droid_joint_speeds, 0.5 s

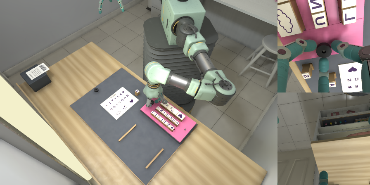R joints 111 36 -78 107 -118 137 114, 423 -158 236, 0 0 -100, 0 100 0, 142, tips 0 -82 147, 71 41 147, -71 41 147. L joints 91 101 -84 132 -125 116 49, 257 463 55, 0 0 -100, 55 83 0, 29, tips 0 22 146, 19 -11 147, -19 -11 147. Torso joints 258. Base. Camera 383 967 882, -6 -57 -82, -99 13 -1

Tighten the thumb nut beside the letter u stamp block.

[-0.01, 0.00, 0.01, 0.01, -0.01, 0.00, 0.00, 0.00, 0.000, 0.000, 0.000, 0.000, 0.000, 0.000, 0.000, 0.000, 0.000, 0.24, -0.01, -0.22, 0.00, -0.07, 0.08, 2.18, 0.80, 0.000, 0.000, 0.000, 0.000, 0.000, 0.000, 0.000, 0.000, 0.000, 0.003, 0.000, 0.000, 0.000]
